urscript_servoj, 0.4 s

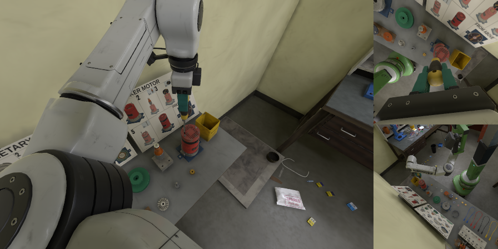R joints -60 82 74 83 -80 -105 81, 834 163 354, 0 0 -100, 98 -20 0, 31. Torso joints 586. Base. Head -6 52. Camera 517 187 650, 61 -6 -79, -10 -99 0
servoj([-1.0483, 1.4380, 1.2851, 1.4538, -1.3977, -1.8389, 1.4064])
rq_move(171)
set_torso([0.586])
set_base([0.000, 0.000, 0.0000])
set_head([-0.1040, 0.9078])

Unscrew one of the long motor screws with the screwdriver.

servoj([-1.0437, 1.4364, 1.2818, 1.4505, -1.3941, -1.8405, 2.2771])
rq_move(197)
set_base([0.000, 0.000, -0.0003])
